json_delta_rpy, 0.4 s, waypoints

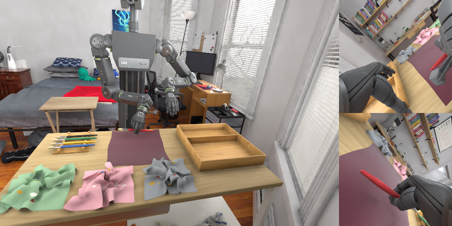R 416 -2 31, 18 -31 -93, 94 -23 25, 0, tips 13 38 103, 20 43 105, 5 43 104, -8 36 47, -18 35 43. L 360 197 127, 26 0 -97, -97 0 -26, 81, tips 13 10 103, 18 -89 104, 3 -90 105, -11 -90 102, -24 -88 86. Base. Camera 1273 -71 499, -89 26 -37, 25 96 8

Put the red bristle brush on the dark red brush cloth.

{"right": {"position": {"x": 0.3, "y": 4.7, "z": -8.6}, "rotation": {"roll": 0.2, "pitch": 0.0, "yaw": 0.1}, "thumb": {"thumb_x": 2.0, "thumb_y": 10.7, "thumb_z": -4.3}, "index": {"index_x": -1.8, "index_y": -6.5, "index_z": -2.7}, "middle": {"middle_x": -0.2, "middle_y": -4.5, "middle_z": -2.4}, "ring": {"ring_x": -0.1, "ring_y": -0.2, "ring_z": 0.1}, "little": {"little_x": 0.4, "little_y": -0.4, "little_z": 0.5}}, "left": {"position": {"x": 0.1, "y": 0.3, "z": 0.0}}, "base": {"forward": -0.1, "left": 0.0, "turn_left": 0.0}}
